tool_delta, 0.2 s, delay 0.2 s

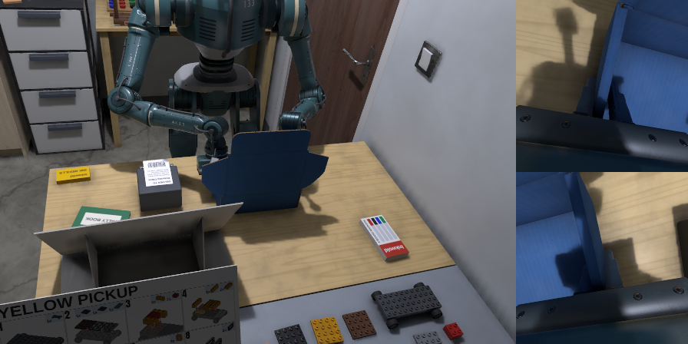R -21 908 920, 8 94 -33, -97 -1 -24, 9. L 208 899 975, 9 93 -36, -97 -1 -25, 19. Base. Camera 926, 8 66 75, 99 -12 0

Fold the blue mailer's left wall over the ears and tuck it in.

R498502511499503500491 L501495502502500500489 B500500500
